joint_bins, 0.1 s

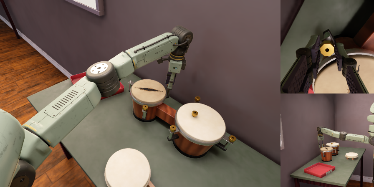R joints 20 97 77 33 -83 -103 39, 790 -412 178, 0 0 -100, -100 3 0, 24. Torso joints 617. Base. Camera 122 -303 697, 74 4 -68, 12 -99 7

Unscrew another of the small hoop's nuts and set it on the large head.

127 130 136 129 119 131 90 42 128 128 128 128
